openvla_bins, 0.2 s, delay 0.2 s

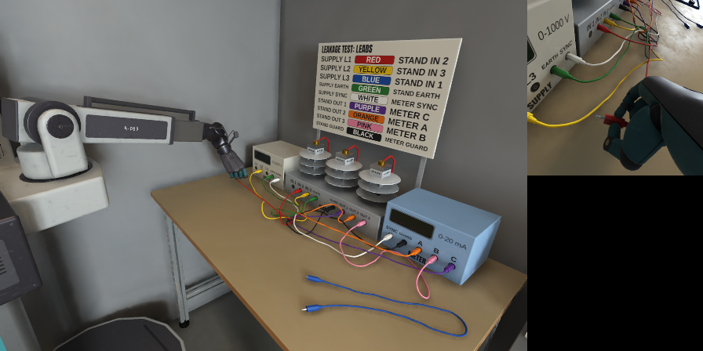R -99 8 1292, 15 71 69, 58 50 -64, 0, tips 16 36 104, 19 59 104, 7 32 70, -8 29 64, -17 31 56. Base. Camera 557, 1 -92 -38

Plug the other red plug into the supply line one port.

128 126 132 128 128 128 0 128 128 128 128 128 128 128 128 128 128 128 128 128 128 128 128 128 128
